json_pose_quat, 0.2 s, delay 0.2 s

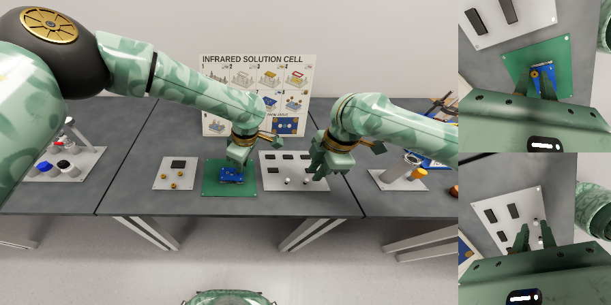R 460 -251 68, 1 0 -100, -100 0 -1, 24. L 497 -37 48, 0 -1 -100, -87 50 0, 22. Base. Head 1 49. Camera 192 0 461, 66 1 -75, 1 -100 0
{"right": {"position": [0.460, -0.251, 0.068], "rotation": [0.003, -0.708, 0.706, -0.004], "gripper": 0.024}, "left": {"position": [0.497, -0.037, 0.048], "rotation": [0.001, 0.501, -0.865, 0.003], "gripper": 0.022}, "base": [0.000, 0.000, 0.000], "head": [0.009, 0.851]}

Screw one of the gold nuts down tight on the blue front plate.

{"left": {"position": [0.497, -0.036, 0.048], "rotation": [0.001, 0.494, -0.869, 0.003], "gripper": 0.009}}
